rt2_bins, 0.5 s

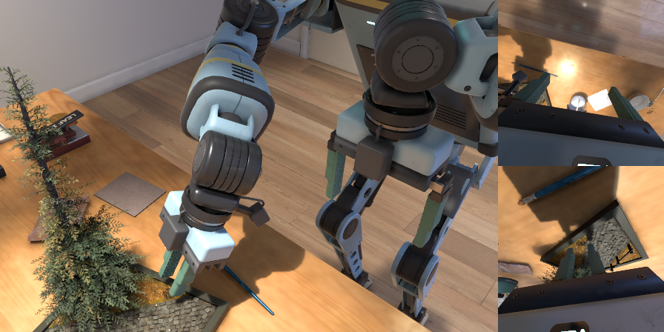R 721 -37 45, 37 -20 -91, 25 96 -12, 26. L 558 171 202, 0 0 -100, 0 100 0, 110. Camera 953 338 577, -57 -55 -61, -69 73 -1

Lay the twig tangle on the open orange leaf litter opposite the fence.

0 94 147 180 127 129 128 196 128 128 128 128 128 128 0
